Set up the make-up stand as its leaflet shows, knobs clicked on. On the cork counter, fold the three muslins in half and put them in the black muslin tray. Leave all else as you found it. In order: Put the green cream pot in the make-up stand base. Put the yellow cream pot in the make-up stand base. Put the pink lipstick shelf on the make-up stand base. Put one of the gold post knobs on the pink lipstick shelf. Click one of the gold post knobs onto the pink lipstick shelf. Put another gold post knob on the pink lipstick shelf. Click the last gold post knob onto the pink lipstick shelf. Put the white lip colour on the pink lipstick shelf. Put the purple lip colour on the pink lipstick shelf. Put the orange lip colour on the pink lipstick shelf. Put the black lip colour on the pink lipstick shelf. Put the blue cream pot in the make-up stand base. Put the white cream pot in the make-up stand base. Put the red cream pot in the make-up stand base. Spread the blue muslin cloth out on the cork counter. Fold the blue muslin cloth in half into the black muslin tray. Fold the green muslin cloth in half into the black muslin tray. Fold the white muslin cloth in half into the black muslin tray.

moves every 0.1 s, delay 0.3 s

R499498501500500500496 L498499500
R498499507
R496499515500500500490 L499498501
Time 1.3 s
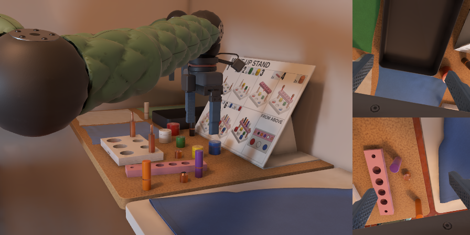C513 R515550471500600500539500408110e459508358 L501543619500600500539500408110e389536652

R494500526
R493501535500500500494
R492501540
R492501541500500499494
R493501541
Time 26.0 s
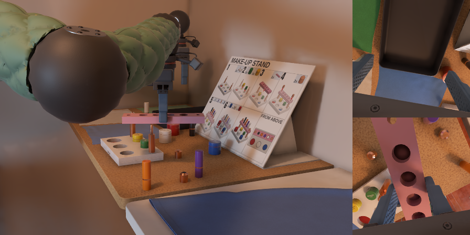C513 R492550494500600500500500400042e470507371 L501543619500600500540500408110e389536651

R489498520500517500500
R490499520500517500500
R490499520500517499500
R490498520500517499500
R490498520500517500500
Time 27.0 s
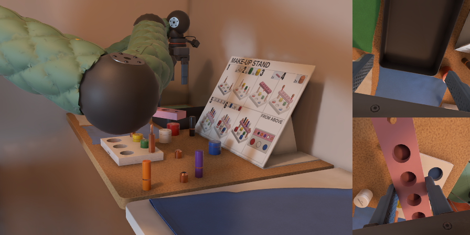C513 R482550515500600500440500420042e478516391 L501543619500600500539500408110e389536651

R490498520500518500500e510495522
R489499520500517500500
R491502516500515500500
R493505513500512500500
R496509507500507500500
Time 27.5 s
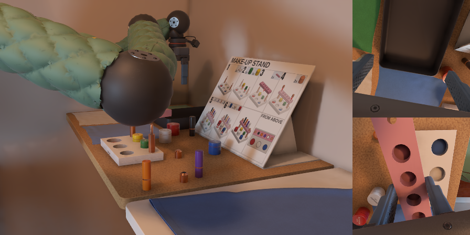C513 R477550526500600500417500444042e483515402 L501543619500600500539500408110e389536651

R497510502
R498506500
hold
R499499500
hold
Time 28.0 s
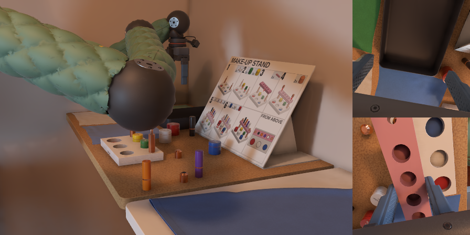C513 R475554531500600499409499459042e484520408 L501543619500600500539500408110e389536651

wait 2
R499499499
R499501499
R499503499
R499505500
R499506500
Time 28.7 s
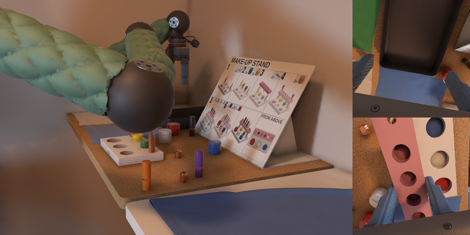C513 R475555531500600500409500459042e483520408 L501543619500600500539500408110e389536651

R499505500
R499502499
hold
R499498500
hold
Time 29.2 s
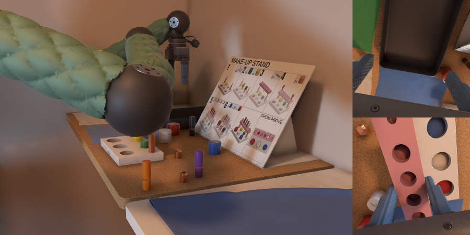C513 R475558531500600500409499459042e483521407 L501543619500600500539500408110e389536651

R499499500
R499502500
R499505500
R499506500
R499506500
R499507500
R499506500
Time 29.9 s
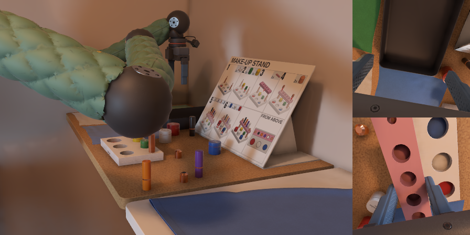C513 R475560531500600500409499459042e482522407 L501543619500600500539500408110e389536651

R499503500
hold
hold
R498500500500500500516
hold
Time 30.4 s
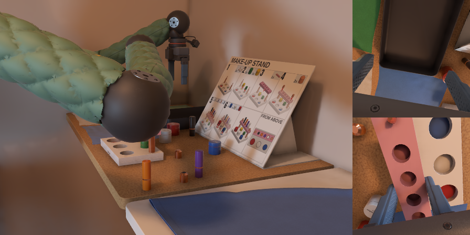C513 R475563531500600500409500459042e482524407 L501543619500600500539500408110e389536651

hold
hold
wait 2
R499488500
R499478500
R500473499500498499500
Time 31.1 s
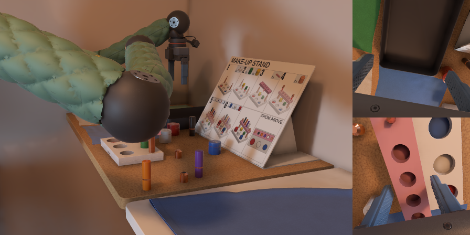C513 R475564531500600500409500459058e482524407 L501543619500600500539500408110e389536651

R502474498500495500500
R507481496500490500500
R510490494500486500497
R512496493500483500500
R512499493500483500500
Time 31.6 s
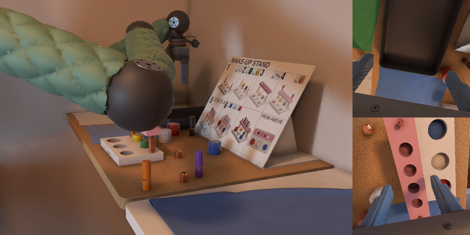C513 R476553531500600500411500455058e483519407 L501543619500600500539500408110e389536651

R512500493500482500500
R512500493500482500496
R511499493500483500500
R512499493500483500500
R512500494500483499500
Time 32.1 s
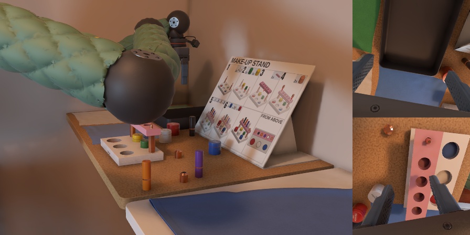C513 R483552527500600500429500429051e483515403 L501543619500600500539500408110e389536651

R512500494500482499497
R511500493500482500500
R511500493500483500500
R511500494500483500500
R511499494500483500497
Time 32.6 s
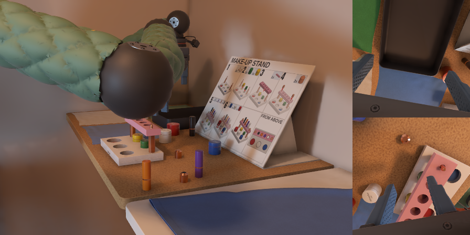C513 R490553524500600500456500410048e483512399 L501543619500600500539500408110e389536651

R511499494500483500500
R512499493500483499500
R512500493500483499500
R512501493500483500497
R510505495500483500500
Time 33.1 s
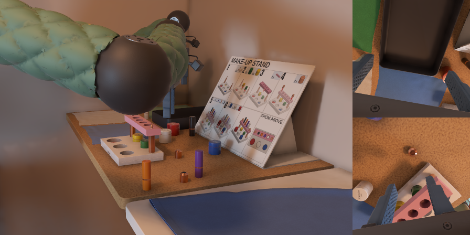C513 R496554520500600500487500401045e482510395 L501543619500600500539500408110e389536651

R507510496500483500500
R503518498500483500500
R500524500500484500500
R499530500500485500500
R499532500500487499500
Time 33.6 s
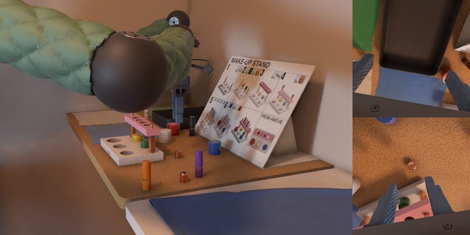C513 R502557517500600500519500402042e481508392 L501543619500600500539500408110e389536651

R498534500500492499500
R498532501
R499526501
R499519500
R499508500
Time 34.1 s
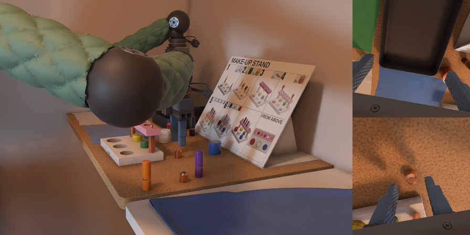C513 R502575517500600500540500408042e480514392 L501543619500600500539500408110e389536651

hold
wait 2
R499499500500500500460
R499499500500500500460
R499498501500500500460
R499498501500500500464
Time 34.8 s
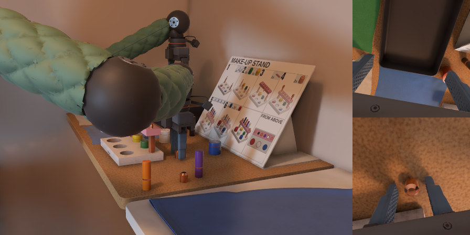C513 R502582517500600500539500408042e479517393 L501543619500600500539500408110e389536651

hold
hold
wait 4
R499488500
R499477500
R499464500
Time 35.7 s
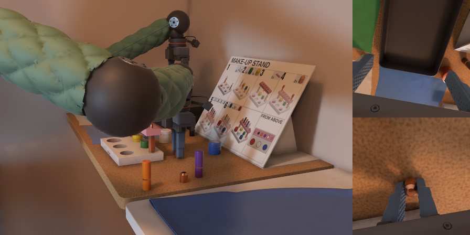C513 R502582517500600500540500408019e479517393 L501543619500600500539500408110e389536651

R498458501
R498455501
R498456502
R493462506
R487470512
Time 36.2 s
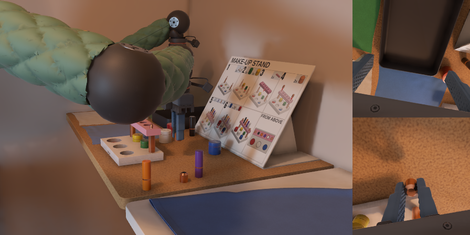C513 R502567517500600501540500408019e480512392 L501543619500600500539500408110e389536651

R479480520
R472488526
R468494530e511503532
R468497530
R467496531
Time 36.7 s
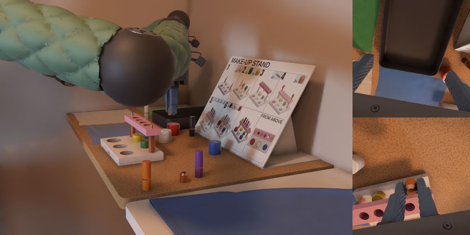C513 R496551523500600500539500408019e483507396 L501543619500600500540500408110e389536651

R466496531
R465496532
R466498532
R471501527
R477505521
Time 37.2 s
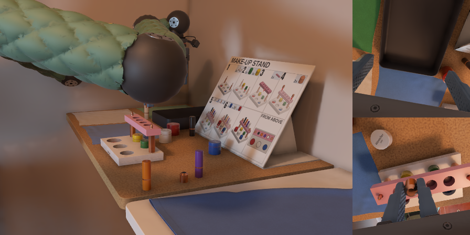C513 R478550539500600500539500408019e488509413 L501543619500600500539500408110e389536651

R485509513
R491510507
R496506502
hold
R499499499
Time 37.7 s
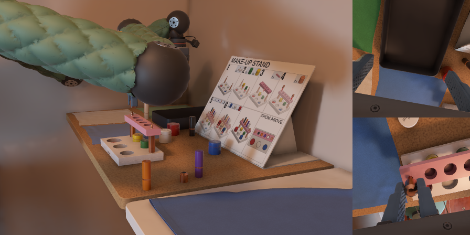C513 R466553551500600500539500408019e490513428 L501543619500600500539500408110e389536651

R499499499
hold
hold
hold
R499499498
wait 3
R500501500
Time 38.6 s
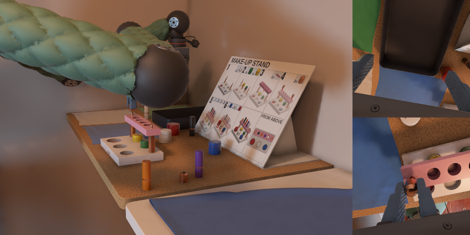C513 R466554551500600500540500408019e490514429 L501543619500600500540500408110e389536652

R500504500
R499505499
R499504499
R499504499
R499505500
R499505500
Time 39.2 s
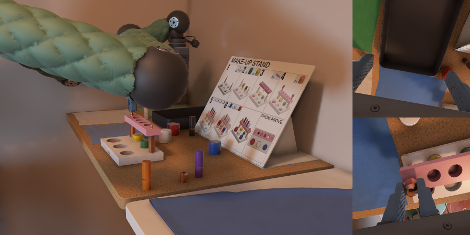C513 R466556551500600500540500408019e490515429 L501543619500600500539500408110e389536651

R499504499
R499503499
hold
hold
R499505499
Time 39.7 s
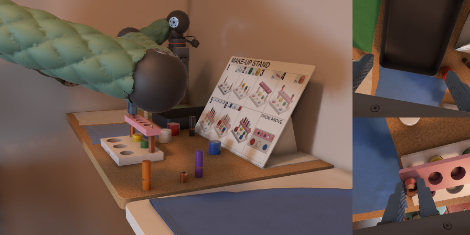C513 R466558551500600500540500408019e489516428 L501543619500600500539500408110e389536651

R499506499
R499508499
R499509499
R499509499
hold
hold
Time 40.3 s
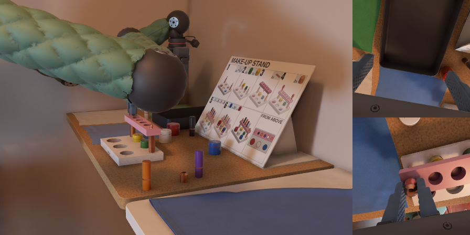C513 R466559551500600501540500408019e489516428 L501543619500600500540500408110e389536651

hold
R499505499
R499503499
R499501499
R499500499
R499498499
R499497499
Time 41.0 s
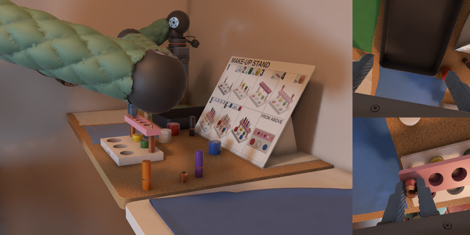C513 R466559551500600500540500408018e489516428 L501543619500600500539500408110e389536651

R499496499
hold
hold
hold
R499496499
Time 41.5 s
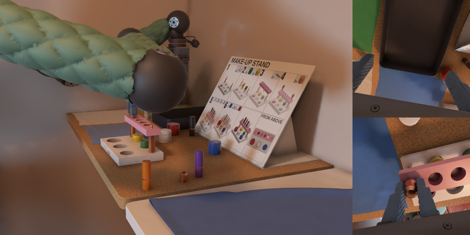C513 R466559551500600500540500408018e489516428 L501543619500600500539500408110e389536652

R499493499
R499492500
R499493500
hold
hold
R499502499
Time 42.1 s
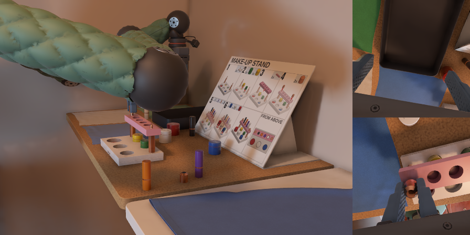C513 R466557551500600500539500408018e490515428 L501543619500600500539500408110e389536652

R499505499
R499506499
R499505500
R499503500
R499502499
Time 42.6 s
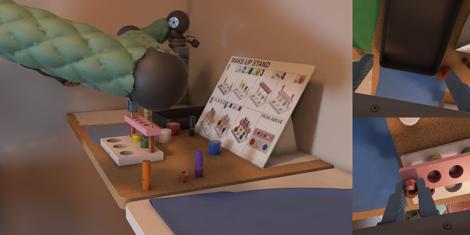C513 R466557551500600500540500408018e489515428 L501543619500600500539500408110e389536651

hold
hold
hold
hold
R499500500500500500511
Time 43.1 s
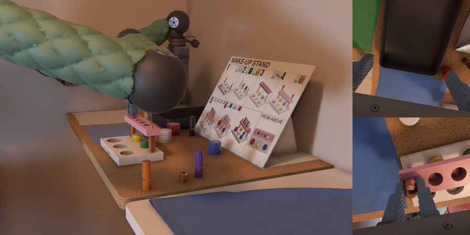C513 R466559551500600500540500408018e489516428 L501543619500600500539500408110e389536651

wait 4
R499498499
hold
hold
hold
R500492499
R499486499
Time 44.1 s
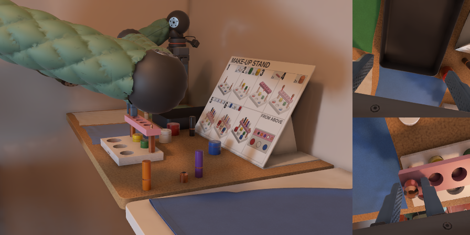C513 R466559551500600500540500408029e489516428 L501543619500600500539500408110e389536651

R499483500
R499483500
R499488500
hold
R499499499
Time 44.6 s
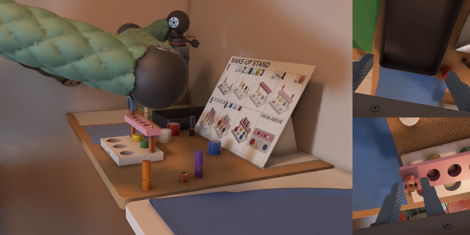C513 R466554551500600500540500408029e490514428 L501543619500600500539500408110e389536652

hold
R499499499500500500470
hold
hold
hold
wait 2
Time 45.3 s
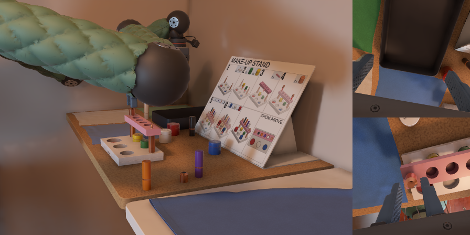C513 R466553551500600500540500408019e490513429 L501543619500600500539500408110e389536651

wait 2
R499501499
R499503499
R499505500
R499505500
R499506500
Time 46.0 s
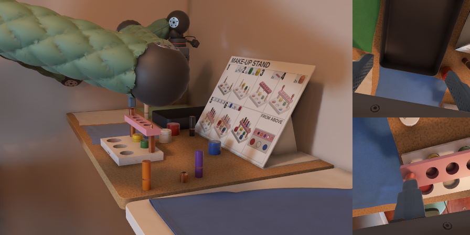C513 R466553551500600500540500408000e490513429 L501543619500600500539500408110e389536651

R499508500
R500509499
R500511499
R499513499
R499513500
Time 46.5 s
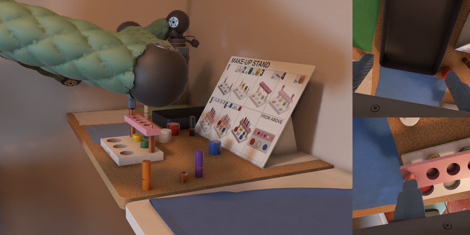C513 R466554551500600500540500408000e490513429 L501543619500600500540500408110e389536651

hold
hold
R499508500
R499503499
R499499500
R499496500
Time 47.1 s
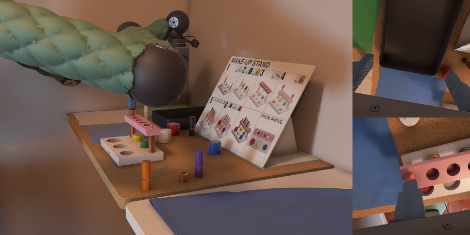C513 R466554551500600500540500408000e490514429 L501543619500600500540500408110e389536651

R498495499
hold
R498497499
hold
R500499500500500500530
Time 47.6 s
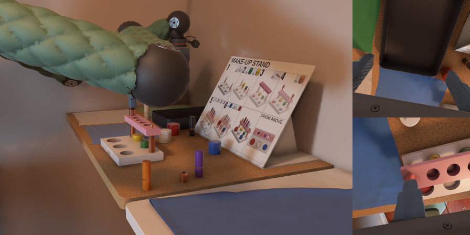C513 R466554551500600500540500408000e490513429 L502543619500600500539500408110e389536651

hold
hold
hold
hold
hold
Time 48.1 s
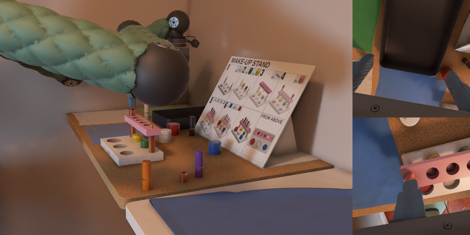C513 R466553551500600500540500408008e490513429 L501543619500600500539500408110e389536651

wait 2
R499504499
R499509499
R499511499
R499510500
R499506500
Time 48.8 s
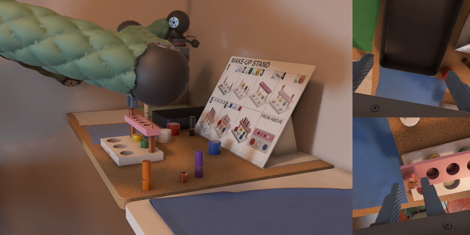C513 R466554551500600500540500408030e490513429 L501543619500600500539500408110e389536651

hold
hold
hold
R499499499500500500470
hold
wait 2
